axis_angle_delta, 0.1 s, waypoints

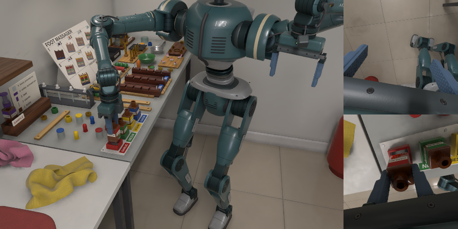R 524 -150 96, 0 -1 -100, -94 -35 1, 38. L 305 396 373, 0 0 -100, 0 -100 0, 110. Base. Camera 1174 568 753, -70 -48 -53, -57 82 1

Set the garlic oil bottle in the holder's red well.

right position: 0.0 -0.1 -0.6; rotation: -0.42 -0.50 -0.75 0.1; gripper: 2.8
left position: 0.0 0.0 0.0
base: 0.0 0.0 0.0
